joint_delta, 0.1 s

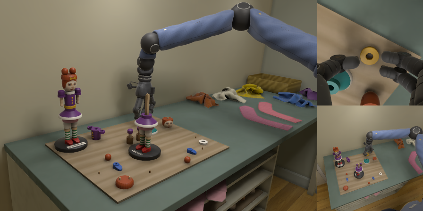R joints 115 25 -127 82 -67 26 -129, 905 -209 36, 1 0 -100, 8 -100 0, 37, tips 0 -31 160, 15 29 159, -15 29 159. Torso joints 513. Camera 290 885 488, 42 -86 -30, -89 -46 6

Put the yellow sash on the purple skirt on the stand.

R499499500498499502500508t500496499i500504501m500504501
